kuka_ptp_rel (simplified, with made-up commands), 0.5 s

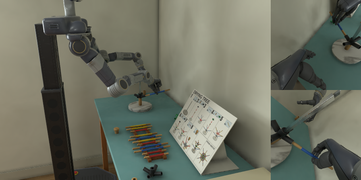R joints 1 40 -59 62 27 -32 -16, 578 120 142, 41 5 -91, 42 87 24, 6, tips 15 36 124, 24 57 125, 6 57 125, -10 43 56, -22 42 51. L joints 53 54 -55 40 73 -78 -48, 525 395 127, -31 -19 -93, -86 48 19, 96, tips 15 12 123, 21 -106 124, 4 -106 125, -13 -107 122, -28 -104 102. Torso joints 689. Base. Camera 158 -1484 718, 15 94 -32, 99 -17 -3

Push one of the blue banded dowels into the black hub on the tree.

R: PTP_REL {A1 -0.58, A2 -0.78, A3 0.36, A4 0.63, A5 -2.31, A6 -0.36, A7 1.31}
R: GRIP(0.0)
